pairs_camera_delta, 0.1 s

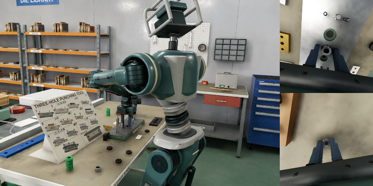R -51 153 1845, -2 98 21, 97 -3 26, 19. L -88 201 1527, -3 98 21, 94 10 -34, 34. Base. Camera 561, 2 -98 -21

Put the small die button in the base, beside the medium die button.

R: position x=+1 y=-6 z=-2 grip=-19 | L: position x=+0 y=-13 z=-3 | base forward=+0 left=+0 turn_left=+0.0
